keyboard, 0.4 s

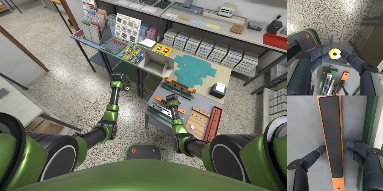R 259 945 443, 0 100 0, -52 0 -86, 41, tips 0 -30 146, 12 29 147, -12 29 146. L -150 779 526, 0 100 0, 37 0 93, 18, tips 0 20 145, 12 -15 147, -12 -17 146. Base. Camera 962, 0 87 50, 100 0 0

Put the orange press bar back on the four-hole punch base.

R> x23 thumb 0 2 0 index 0 -6 0 middle 0 -6 0 L> x15
